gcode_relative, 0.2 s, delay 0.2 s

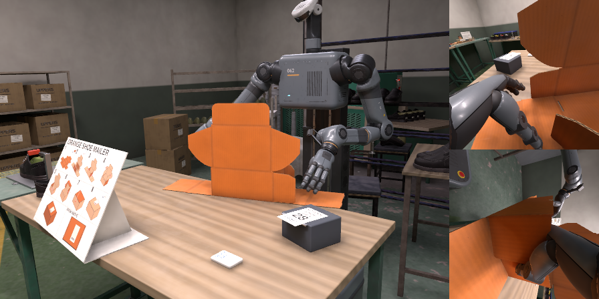R 546 -149 834, 63 28 -72, -41 91 -1, 1, tips 15 25 123, 23 41 121, 6 44 123, -13 47 121. L 446 176 845, 28 -42 -86, -87 -49 -5, 96, tips 17 13 122, 29 -106 123, 6 -107 125, -18 -107 121. Base. Camera 1584 755 1239, -75 -63 -21, -64 77 -4

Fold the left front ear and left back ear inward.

T1 G91 G1 X0.0 Y0.0 Z0.0 A0.0 B0.0 C0.0 S0.0
T2 G91 G1 X1.4 Y-0.8 Z-0.7
